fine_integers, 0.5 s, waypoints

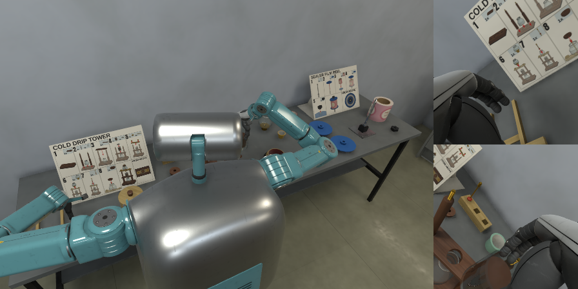R 414 -337 350, -3 -1 -100, 97 25 -3, 52, tips 16 11 124, 21 78 125, 4 78 125. L 437 410 180, 0 0 -100, -97 -23 0, 74, tips 15 -2 124, 22 -91 126, 4 -91 125. Base. Camera -396 171 1104, 68 -33 -65, -42 -91 2
41351,-33694,35017,-19146,-24688,359,5153,1647,1141,12444,2070,7785,12540,443,7805,12528,43748,41002,17951,24606,-19511,52,7422,1496,-211,12448,2160,-9149,12561,376,-9117,12529,0,0,0

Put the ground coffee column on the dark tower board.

46608,-27138,28795,-19128,-24657,437,3637,1560,2544,12341,1986,6864,12429,408,7221,12403,43772,40991,17937,24595,-19510,60,7429,1509,-172,12445,2157,-9169,12559,379,-9137,12530,-1,2,0
